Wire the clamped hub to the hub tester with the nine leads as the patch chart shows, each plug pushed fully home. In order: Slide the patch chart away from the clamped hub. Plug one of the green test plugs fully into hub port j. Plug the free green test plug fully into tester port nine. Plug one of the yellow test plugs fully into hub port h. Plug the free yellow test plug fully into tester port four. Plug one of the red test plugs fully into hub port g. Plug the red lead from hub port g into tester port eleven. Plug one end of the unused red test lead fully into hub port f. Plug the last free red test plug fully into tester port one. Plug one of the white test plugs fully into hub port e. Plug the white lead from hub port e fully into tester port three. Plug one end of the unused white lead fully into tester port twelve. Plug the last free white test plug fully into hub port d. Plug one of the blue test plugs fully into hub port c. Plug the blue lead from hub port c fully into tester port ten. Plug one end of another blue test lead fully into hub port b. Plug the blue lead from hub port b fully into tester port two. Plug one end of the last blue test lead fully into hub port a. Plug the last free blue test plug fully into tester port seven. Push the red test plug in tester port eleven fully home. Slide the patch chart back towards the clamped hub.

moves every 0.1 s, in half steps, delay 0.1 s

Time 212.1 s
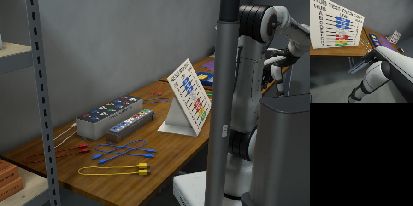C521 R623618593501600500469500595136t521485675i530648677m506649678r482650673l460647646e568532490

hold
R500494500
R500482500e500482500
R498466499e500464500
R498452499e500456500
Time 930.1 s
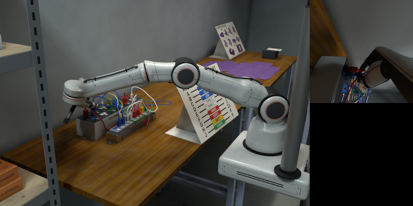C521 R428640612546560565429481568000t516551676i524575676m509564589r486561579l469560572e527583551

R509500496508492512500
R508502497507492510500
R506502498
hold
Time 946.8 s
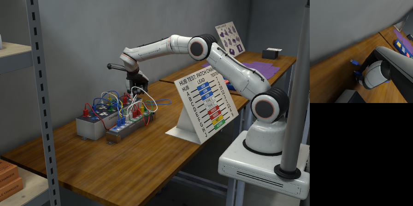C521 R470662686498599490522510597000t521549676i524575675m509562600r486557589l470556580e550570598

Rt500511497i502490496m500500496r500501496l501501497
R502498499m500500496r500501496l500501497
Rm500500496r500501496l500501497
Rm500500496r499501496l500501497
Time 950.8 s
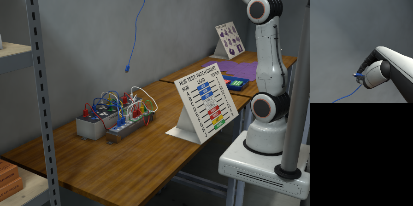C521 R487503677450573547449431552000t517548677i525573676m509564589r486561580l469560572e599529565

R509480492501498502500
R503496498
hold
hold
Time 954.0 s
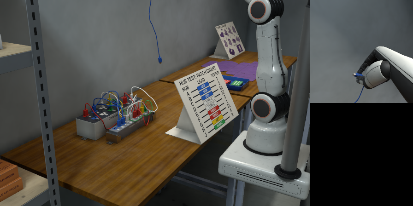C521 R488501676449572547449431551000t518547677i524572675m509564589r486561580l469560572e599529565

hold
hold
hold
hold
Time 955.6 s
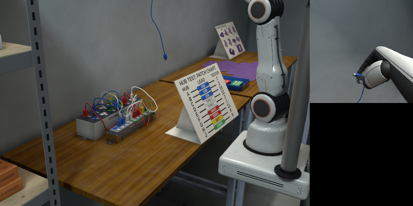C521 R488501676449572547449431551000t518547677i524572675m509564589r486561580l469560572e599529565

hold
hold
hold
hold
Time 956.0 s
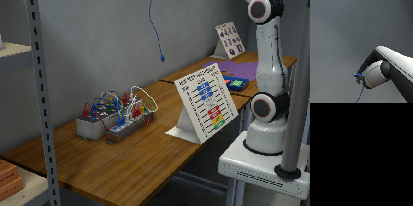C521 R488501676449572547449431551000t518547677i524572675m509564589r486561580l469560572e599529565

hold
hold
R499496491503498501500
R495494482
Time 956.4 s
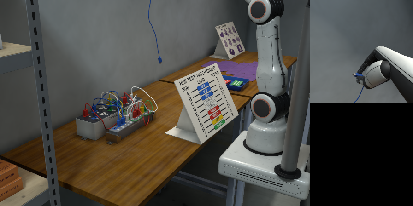C521 R487500676448572547449430551000t518547677i524572675m509564589r486561580l469560572e599529565

R493492471500496500500
R488492463500494500500
R484488453503492501500
R482486443503490501500
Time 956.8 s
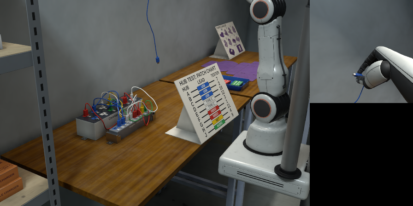C521 R484499668447571546447430548000t518547677i524572675m509564589r486561580l469560572e601528562

R478486433501488502500
R472488425501488502500
R470486417501486502500
R466486408501484502500
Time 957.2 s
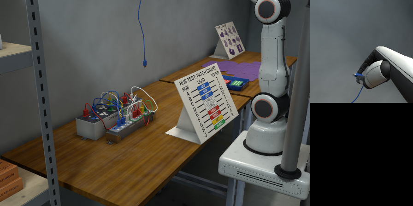C521 R477496652442570542444429542000t518547677i524572675m509564589r486561580l469560572e604528557

R463486400501482502500
R459488390501482502500
R455488384501480502500
R453488378501478502500t502516496
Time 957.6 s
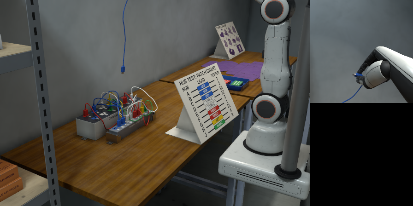C521 R468494628436569535440427533000t518547677i524572675m509564589r486561580l469560572e607527554

R453490378501478502500
R453494378500480500500
R452498376498480501500
R454500379498478501500
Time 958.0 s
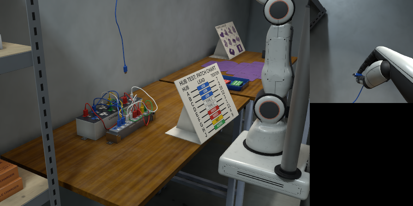C521 R457493601432568527436427523000t517547677i524572675m509564589r486561580l469560572e607527553

R455502377498478501500
R455504377497478499500
R455506374497478499500
R457510380498480501500
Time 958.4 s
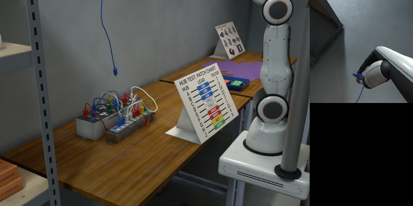C521 R446494573429569516432428514000t517547677i524572675m509564589r486561580l469560572e602528553

R460514385498482501500
R461522387499482498500
R465530396498482497500
R470538403497484495500
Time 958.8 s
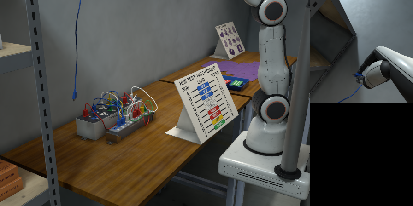C521 R437499548429570507430429505000t517547677i524572675m509564589r486561580l469560572e596528551

R473548412498486494500
R478558419499488491500
R481566431499490491500
R485574438498492489500
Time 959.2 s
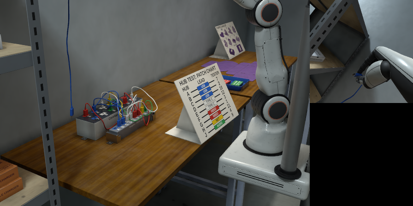C521 R431511529433575501425433500000t517547677i524572675m509564589r486561580l469560572e592529549

R488580448500494488500
R489586457500494486500
R493592471499498484500
R496594486499500484500
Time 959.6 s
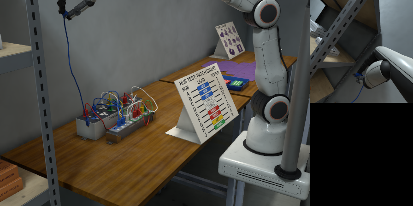C521 R429531519442581499419442498000t517547677i524572675m509564589r486561580l469560572e589530547

R498596497500502486500
R499600506499504484500
R499598513501506483500
R499594520501508483500
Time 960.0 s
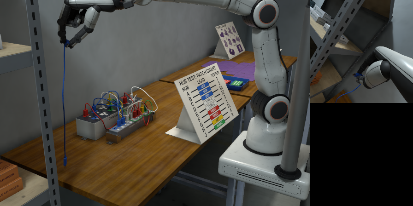C521 R428553520451587501413451500000t517547677i524572675m509564589r486561580l469560572e588530547

R498592525501510483500
R498588533499510484500
R497584540499512484500
R497580547499514484500
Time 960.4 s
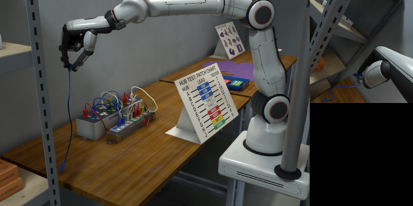C521 R428574526463593503408463507000t517547677i524572675m509564589r486561580l469560572e584531547

R496578553500514486500
R496572560498514487500
R497570562498516487500
R497570564498518487500
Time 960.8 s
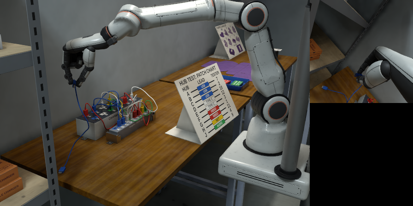C521 R427591539474596505405473519000t517547677i524572675m509564589r486561580l469560572e579533548

R497568564498518487500
R497568569498518487500
R498564566498520487500
R500566565500522488500
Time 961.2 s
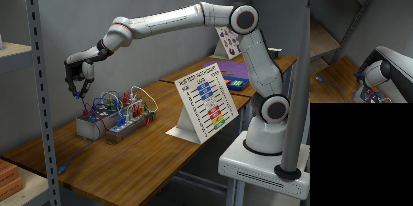C521 R426607554485599506407484532000t517547677i524572675m509564589r486561580l469560572e571536550

R500562562502522489500
R502558561502522489500
R502554554502522489500
R501550549503520491500
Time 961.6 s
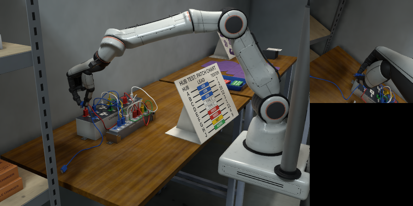C521 R426621567495600507412492547000t517547677i524572675m509564589r486561580l469560572e563540552

R502544544503518491500
R502538539504518492500
R503536534503516493500
R503530527503514493500
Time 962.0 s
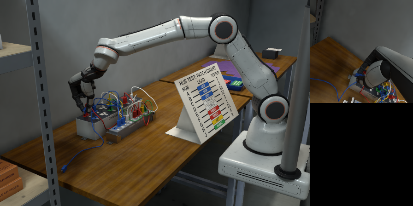C521 R427630575502600509419497559000t517547677i524572675m509564589r486561580l469560572e557545553

R504524521504512495500
R503520515504510495500
R504516509504508495500
R503512508505506497500
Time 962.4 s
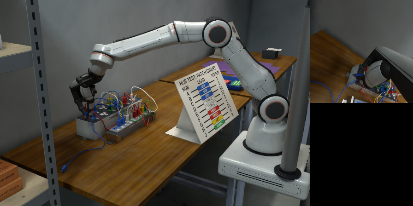C521 R427635579507599511424499565000t517547677i524572675m509564589r486561580l469560572e552549553

R503518505
R503526501
R504518499
hold
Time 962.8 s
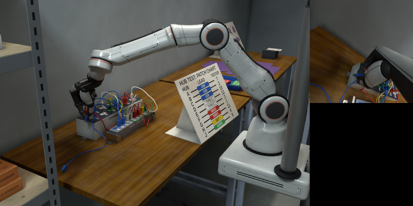C521 R427640580508599512425498566000t517547677i524572675m509564589r486561580l469560572e551550553

R503496501
hold
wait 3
R504498502
hold
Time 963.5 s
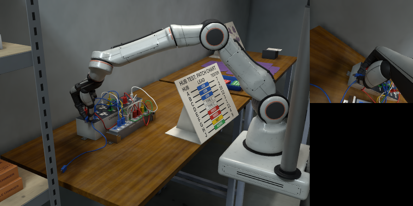C521 R427640580508599512425498566000t517547677i524572675m509564589r486561580l469560572e551550553

hold
hold
R516496492
R531494482
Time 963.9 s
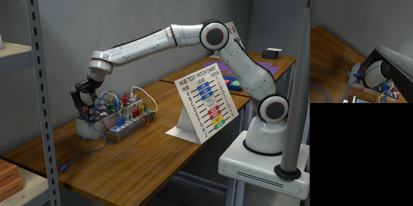C521 R428640579508599512425498566000t517547677i524572675m509564589r486561580l469560572e552549553

R543494474
R546496472
R533506478499502498500
R517514489
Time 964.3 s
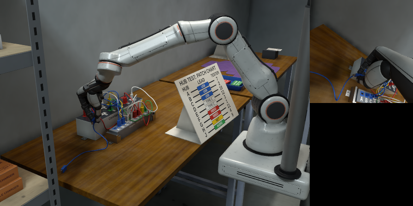C521 R437640574507599512425498566000t517547677i524572675m509564589r486561580l469560572e558544551

R496516501499500498500
R482510512
R472502519
R467496522
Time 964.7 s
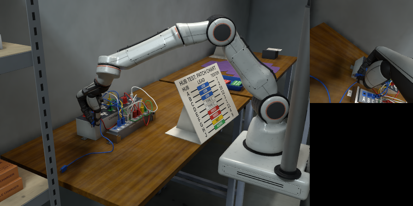C521 R433643575509599512425499566000t517547677i524572675m509564589r486561580l469560572e554547551

R469496523
R476496518
R487496509
hold
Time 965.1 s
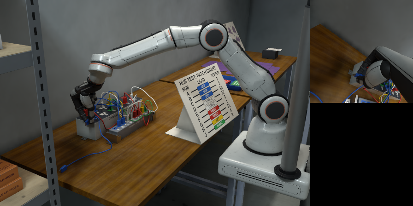C521 R427643579509599511425499566000t517547677i524572675m509564589r486561580l469560572e550551553

hold
hold
hold
R504504502496498498500
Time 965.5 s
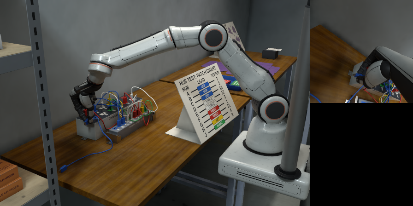C521 R427642579508599512425499566000t517547677i524572675m509564589r486561580l469560572e550551552

R502512503494494494500
R503516505493496497500
R505516504493500500500
R507514503494500502500
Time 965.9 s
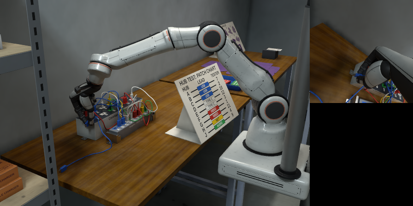C521 R427645579510599507424503564000t517547677i524572675m509564589r486561580l469560572e549552554

R505518504492500503500
R506518506492500505500
R506514506492500505500
R506514506491500504500
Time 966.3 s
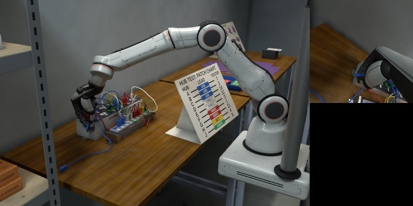C521 R427649579508600502423505564000t516548677i524572675m509564589r486561580l469560572e550551555

R504512507491500504500
R503510501
R500504493497500502500
R494498487
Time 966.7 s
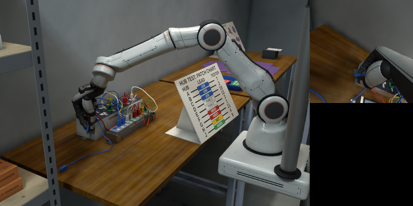C521 R427651579506600497423507564000t515548677i524571675m509564589r486561580l469560572e550551556

R493490486t505515496
R495472489
R501452494
R506428498502502499500
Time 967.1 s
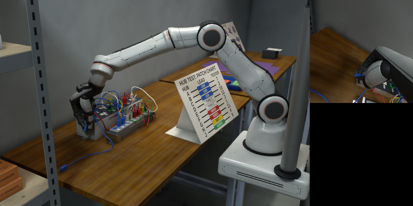C521 R426646577506600497423506564000t515547677i524571675m509564589r486561580l469560572e550550556

R512412500507502496500
R522400505514502493500
R535396510519504490500
R543400515523506487500
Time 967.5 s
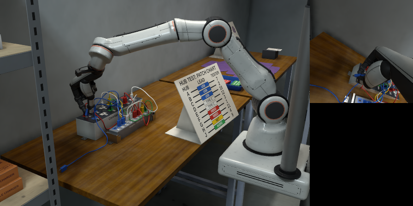C521 R430626578510599506425503566000t515548677i524571675m509564589r486561580l469560572e555546553

R549408516523506485500
R554418517523506485500t506515496
R557428518523504485500
R560436518523504485500
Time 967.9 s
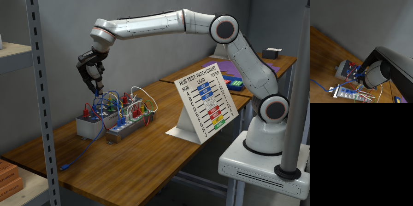C521 R441608582520596522428499569000t516547677i524571675m509564589r486561580l469560572e560543551

R558444519523506485500
R549480513525506484500
R539526508527506482500
R527572504528508484500
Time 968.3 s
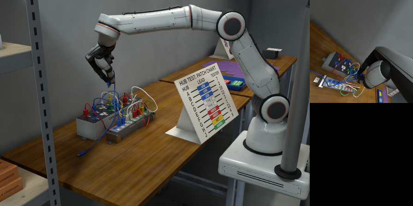C521 R452603586530588537430493571000t516547677i524571675m509564589r486561580l469560572e563541549

R517604501526506485500
R512618500517504489500
R507620500
R504608502
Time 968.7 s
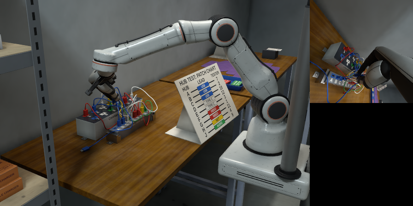C521 R454627586537580547432489573000t516547677i524571675m509564589r486561580l469560572e555547546

R504596502498500501500
R503568501497500502500
R503542501
R503520501
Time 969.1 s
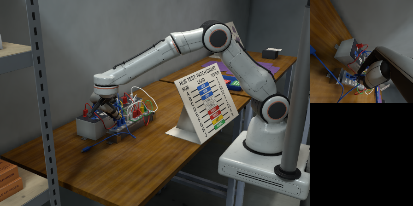C521 R454644586538581546432490573000t516547677i524571675m509564589r486561580l469560572e550550546

hold
hold
hold
Rt507516496
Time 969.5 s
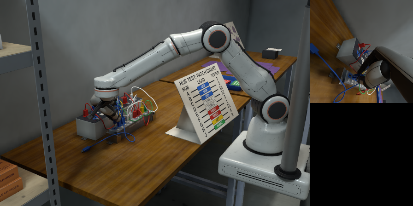C521 R454645586537581546432490573000t516547677i524571675m509564589r486561580l469560572e550551546

hold
R504498502494502506500
R507498503490502514500
R508500504486502519500
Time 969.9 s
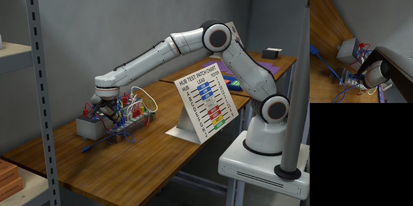C521 R455645586534584542434489574000t517547677i524572675m509564589r486561580l469560572e552549546

R508502502484504520500
R506506501490502514500
R504508502496500505500
R503510501498500501500
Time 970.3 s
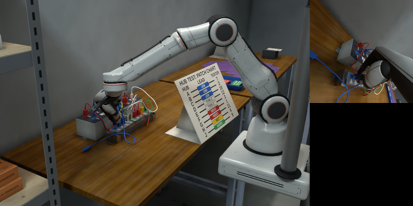C521 R455647586526590535436489576000t517547677i524572675m509564589r486561580l469560572e556545548

R503508501
R505504504
R506502506
R504502507502500499500
